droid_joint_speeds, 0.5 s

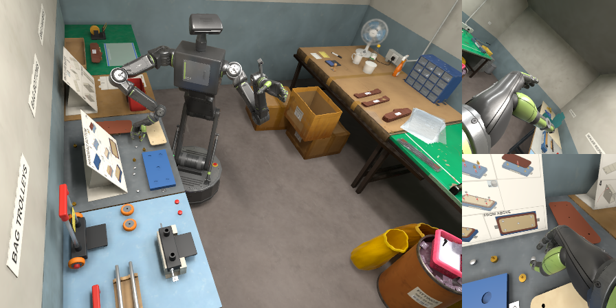R joints 82 37 -127 119 -143 101 20, 427 -260 61, 56 -2 -83, -3 -100 0, 16, tips 15 25 125, 15 68 125, 6 43 75, -10 40 67, -22 39 60. L joints 41 42 15 130 7 -79 102, 472 439 591, 99 -12 8, -10 -97 -22, 96, tips 15 12 123, 21 -106 124, 4 -106 125, -13 -107 122, -28 -104 102. Torso joints 466. Base. Camera 1685 335 1332, -72 -1 -70, -16 98 15

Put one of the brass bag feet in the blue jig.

[-0.05, -0.20, 0.04, 0.04, 0.01, 0.05, -0.03, 0.83, 0.000, 0.000, 0.000, 0.000, 0.000, 0.000, 0.000, 0.000, 0.000, 0.000, 0.000, 0.000, 0.000, 0.000, 0.000, 0.00, 0.00, 0.00, 0.00, 0.00, 0.00, 0.00, 0.00, 0.000, 0.000, 0.000, 0.000, 0.000, 0.000, 0.000, 0.000, 0.000, 0.000, 0.000, 0.000, 0.000, 0.000, 0.000, 0.000, 0.000, 0.000, 0.000]
